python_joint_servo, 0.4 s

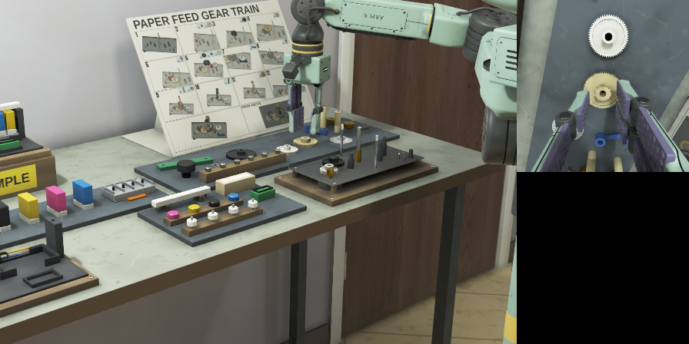R joints 52 102 -83 93 -77 96 -66, 755 -35 54, -1 0 -100, 95 32 -1, 30. Torso joints 553. Base. Camera -505 1156 570, 72 -61 -34, -64 -77 1
arm.servo_j([0.900, 1.788, -1.449, 1.622, -1.340, 1.682, -1.143])
arm.gripper.move(0.030)
torso.move(0.553)
base.move(0.000, 0.000, 0.000)

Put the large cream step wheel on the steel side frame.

arm.servo_j([0.904, 1.778, -1.458, 1.632, -1.352, 1.671, -1.145])
